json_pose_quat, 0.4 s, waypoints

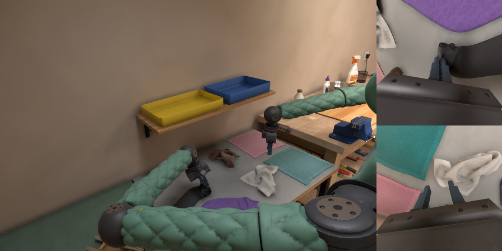R 659 -301 133, 0 0 -100, -64 77 0, 44. L 738 81 56, -13 -37 -92, 32 86 -39, 3. Camera -49 678 856, 75 -50 -43, -57 -82 -6
{"right": {"position": [0.659, -0.301, 0.133], "rotation": [0.000, -0.341, 0.940, 0.002], "gripper": 0.044}, "left": {"position": [0.738, 0.081, 0.056], "rotation": [0.033, -0.175, -0.964, 0.196], "gripper": 0.003}}

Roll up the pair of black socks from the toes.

{"right": {"rotation": [0.001, -0.342, 0.940, 0.002]}, "left": {"position": [0.744, 0.103, 0.058], "rotation": [0.038, -0.125, -0.947, 0.293], "gripper": 0.000}}
